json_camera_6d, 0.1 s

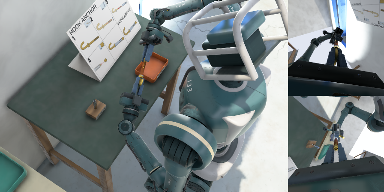R 8 -158 1295, -25 93 -25, 57 -7 -82, 14. L -17 -65 1267, 25 -93 25, -90 -32 -30, 9. Base. Camera 2043, 6 -52 -85
{"right": {"position": [0.008, -0.158, 1.295], "rotation": [0.783, 0.351, 0.514, 0.568, -0.067, -0.820], "gripper": 0.014}, "left": {"position": [-0.017, -0.065, 1.267], "rotation": [-0.359, 0.150, 0.921, -0.898, -0.325, -0.296], "gripper": 0.009}, "base": [0.000, 0.000, 0.000]}

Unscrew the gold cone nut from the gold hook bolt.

{"right": {"position": [0.008, -0.158, 1.295], "rotation": [0.422, 0.336, 0.842, 0.870, 0.110, -0.481], "gripper": 0.000}, "left": {"position": [-0.018, -0.065, 1.267], "rotation": [0.095, 0.280, 0.955, -0.961, -0.223, 0.161], "gripper": 0.000}, "base": [0.000, 0.000, 0.000]}
